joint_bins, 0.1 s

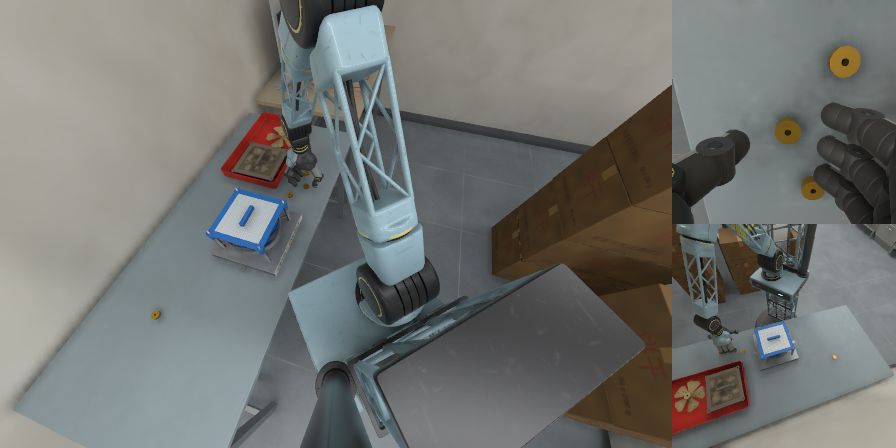R joints -1 33 0 117 0 30 -40, 634 14 50, 0 0 -100, 75 66 0, 58, tips 0 -42 176, 30 39 178, 0 39 178, -30 40 178. Torso joints 490. Camera -1 175 804, 44 -21 -87, -43 -90 0

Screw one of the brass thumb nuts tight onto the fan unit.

128 130 128 128 128 126 128 74 128 131 128 128 125 128 128 125 128 128 125 128 128
